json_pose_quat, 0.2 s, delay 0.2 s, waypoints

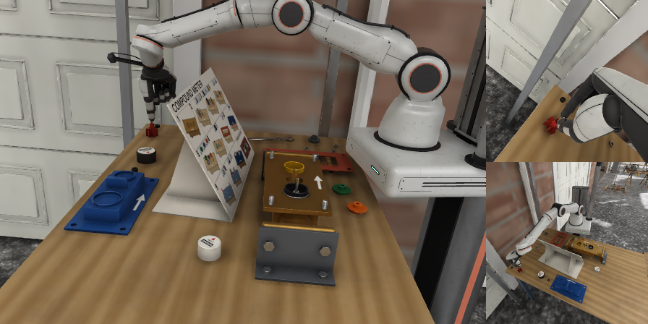R 760 -391 79, 0 0 -100, -8 -100 0, 0, tips 21 55 176, 23 79 178, 9 62 105, -14 57 93, -30 55 84. Base. Camera 647 993 516, -13 -91 -40, -99 12 6
{"arm": {"position": [0.760, -0.391, 0.079], "rotation": [0.002, 0.999, -0.039, -0.001], "gripper": 0.000, "thumb": [0.021, 0.055, 0.176], "index": [0.023, 0.079, 0.178], "middle": [0.009, 0.062, 0.105], "ring": [-0.014, 0.057, 0.093], "little": [-0.030, 0.055, 0.084]}, "base": [0.000, 0.000, 0.000]}

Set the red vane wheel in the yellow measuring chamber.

{"arm": {"position": [0.760, -0.391, 0.082], "rotation": [0.003, 0.999, -0.041, -0.001], "thumb": [0.022, 0.061, 0.174], "index": [0.024, 0.073, 0.176], "middle": [0.009, 0.062, 0.096], "ring": [-0.014, 0.057, 0.086], "little": [-0.029, 0.057, 0.077]}}
